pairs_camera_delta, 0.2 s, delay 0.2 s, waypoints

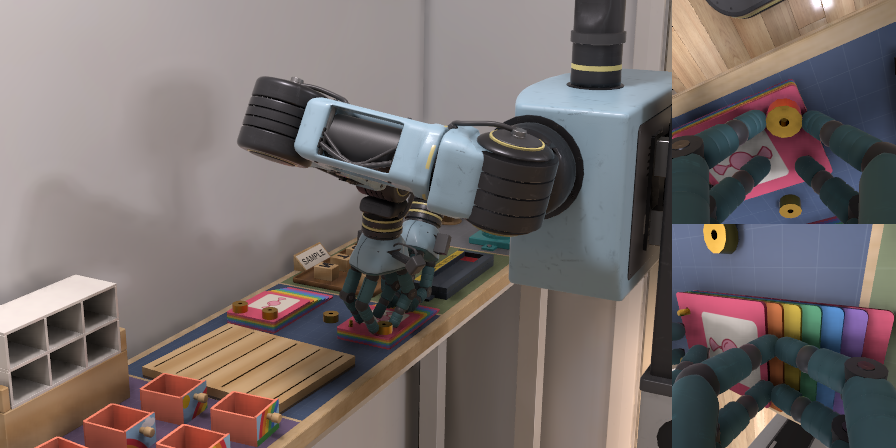R 102 127 1704, -27 94 -20, 42 30 86, 0, tips 19 -10 131, 19 1 126, -19 -2 126, -19 -14 130. L 60 138 1610, -4 94 35, -81 17 -56, 22, tips 19 19 131, 19 -19 131, -19 -18 131, -19 16 131. Base. Camera 1455, -1 -96 -29

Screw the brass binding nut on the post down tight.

R: position x=+0 y=+6 z=+2 rotation rx=+0.4 ry=+0.4 rz=-0.3 thumb thumb_x=+0 thumb_y=+5 thumb_z=-2 index index_x=+0 index_y=+2 index_z=+1 middle middle_x=+0 middle_y=+3 middle_z=+2 ring ring_x=+0 ring_y=+8 ring_z=-3 | L: position x=+10 y=-1 z=+4 rotation rx=+0.2 ry=+37.8 rz=+11.3 grip=-17 thumb thumb_x=+0 thumb_y=-11 thumb_z=-5 index index_x=+0 index_y=+20 index_z=-8 middle middle_x=+0 middle_y=+16 middle_z=-6 ring ring_x=+0 ring_y=-17 ring_z=-7 | base forward=+0 left=+0 turn_left=+0.0
